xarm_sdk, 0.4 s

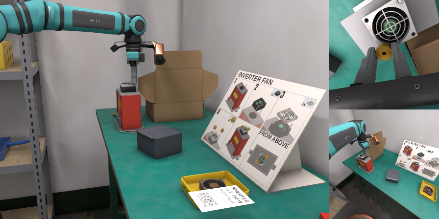R 709 -34 206, 0 0 -100, 71 70 0, 24. Camera -136 -1016 411, 70 67 -25, 69 -72 0
arm.set_servo_cartesian([709.1, -34.1, 206.5, 180.0, -0.1, 134.6])
arm.set_gripper_position(188)

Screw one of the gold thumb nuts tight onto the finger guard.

arm.set_servo_cartesian([709.4, -34.4, 207.2, 180.0, -0.1, 78.3])
arm.set_gripper_position(142)
